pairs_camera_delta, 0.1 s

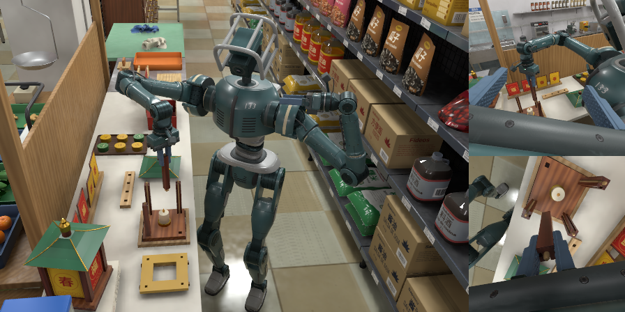R -257 18 1527, -3 83 55, -73 36 -59, 19. L 172 -195 1415, -98 -9 19, 21 -23 95, 110. Base. Camera 1154, 4 -84 -55

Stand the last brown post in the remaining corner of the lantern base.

R: position x=+9 y=+24 z=-5 rotation rx=-0.1 ry=-7.6 rz=-5.1 grip=-10 | L: position x=+0 y=+0 z=+0 | base forward=+0 left=+0 turn_left=+0.0
